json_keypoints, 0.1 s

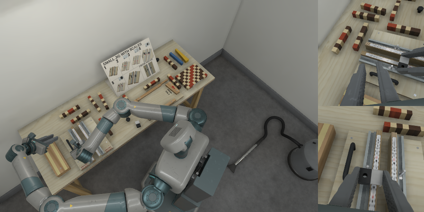R 660 195 92, 61 -22 -76, -34 -94 0, 46. L 757 259 222, 9 -64 -76, -99 -14 0, 22. Base. Camera 10 328 1472, 23 -42 -88, -85 -52 2
{"right": {"points": [586.9, 220.4, 183.8, 671.3, 225.8, 92.5, 649.1, 163.4, 92.3]}, "left": {"points": [746.1, 335.8, 313.3, 735.8, 255.9, 222.0, 777.4, 261.6, 221.9]}, "base": [0.0, 0.0, 0.000]}

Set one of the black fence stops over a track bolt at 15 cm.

{"right": {"points": [587.4, 218.2, 183.6, 670.1, 218.9, 92.2, 651.2, 165.8, 92.1]}, "left": {"points": [746.1, 335.8, 313.3, 735.8, 256.0, 221.9, 777.3, 261.7, 221.9]}}
